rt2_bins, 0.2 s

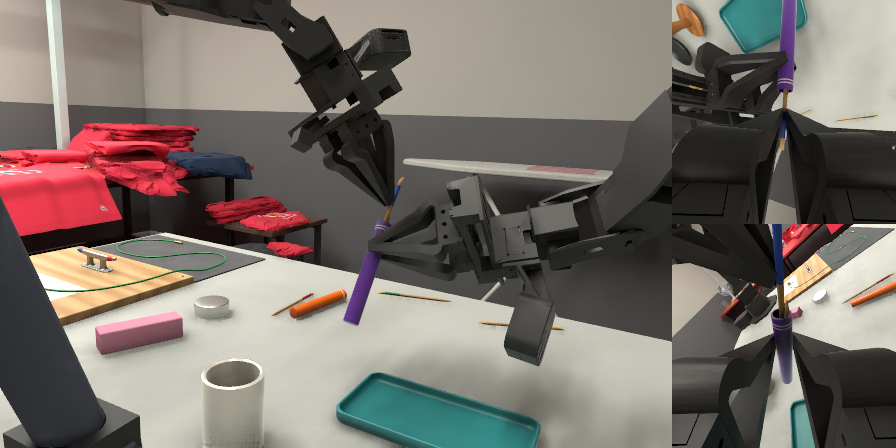R 293 -44 135, -16 95 -26, 82 -2 -58, 14. L 320 -33 188, 27 -49 -83, 50 81 -31, 3. Camera -141 -219 256, 87 45 -20, 47 -88 3

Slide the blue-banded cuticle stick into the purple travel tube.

0 128 128 128 128 128 128 218 126 128 125 128 128 128 255
